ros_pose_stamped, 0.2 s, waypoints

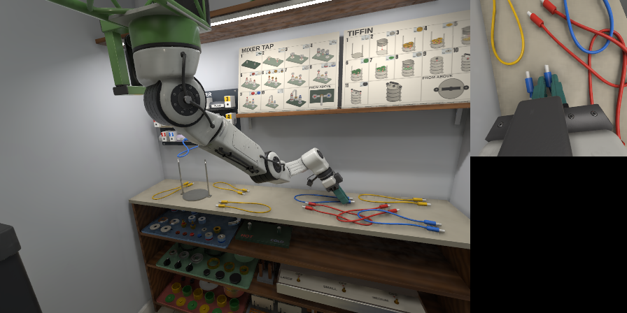R 860 -428 19, -7 -59 -81, -99 12 0, 14. Base. Camera -94 -295 476, 90 34 -26, 34 -94 -7
pose: {position: {x: 0.8595, y: -0.4280, z: 0.0192}, orientation: {x: 0.631, y: -0.710, z: 0.206, w: 0.233}}
gripper: {position: 0.0143}
base: {forward: 0.0000, left: 0.0000, turn_left: 0.000}

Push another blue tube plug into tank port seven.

pose: {position: {x: 0.8596, y: -0.4282, z: 0.0196}, orientation: {x: 0.631, y: -0.710, z: 0.206, w: 0.233}}
gripper: {position: 0.0000}
